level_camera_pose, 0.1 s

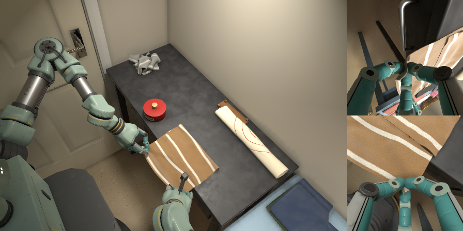R 32 873 318, 12 81 58, 68 36 -64, 1, tips 0 -8 145, 7 3 145, -8 4 145. L -96 874 495, 57 81 -10, 47 -23 85, 0, tips 0 9 145, 8 -5 145, -5 -1 144. Base. Camera 1732, 1 80 60, 100 -2 0
R508718330512581558568536436001t500500500i500500500m500500500 L476719374557581490547477585000t500500500i500500500m500500500 B500500500

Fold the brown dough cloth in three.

R504718327510586550562533429000t500513493i484491489m516490489 L471718371549587491545484588000t500488493i483509489m515506490
